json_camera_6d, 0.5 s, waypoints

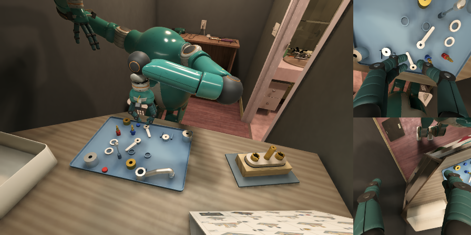R -447 -366 780, -7 78 62, 83 39 -40, 126, tips 0 -75 146, 12 74 147, -12 74 147. L -135 10 649, -7 78 62, -100 -8 -1, 19, tips 0 18 146, 12 -17 147, -12 -17 147. Base. Camera 545, 7 -78 -63
{"right": {"position": [-0.447, -0.366, 0.780], "rotation": [0.549, -0.493, 0.675, 0.833, 0.387, -0.396], "gripper": 0.126, "thumb": [0.000, -0.075, 0.146], "index": [0.012, 0.074, 0.147], "middle": [-0.012, 0.074, 0.147]}, "left": {"position": [-0.135, 0.010, 0.649], "rotation": [-0.043, 0.617, -0.786, -0.997, -0.080, -0.008], "gripper": 0.019, "thumb": [0.000, 0.018, 0.146], "index": [0.012, -0.017, 0.147], "middle": [-0.012, -0.017, 0.147]}, "base": [0.000, 0.000, 0.000]}

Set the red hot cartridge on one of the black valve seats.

{"right": {"position": [-0.447, -0.366, 0.780], "rotation": [0.549, -0.493, 0.675, 0.833, 0.386, -0.396], "gripper": 0.126, "thumb": [0.000, -0.075, 0.146], "index": [0.012, 0.074, 0.147], "middle": [-0.012, 0.074, 0.147]}, "left": {"position": [-0.257, 0.010, 0.684], "rotation": [-0.512, 0.505, -0.695, -0.856, -0.370, 0.362], "gripper": 0.018, "thumb": [0.000, 0.018, 0.146], "index": [0.012, -0.017, 0.147], "middle": [-0.012, -0.017, 0.147]}, "base": [0.000, 0.000, 0.000]}
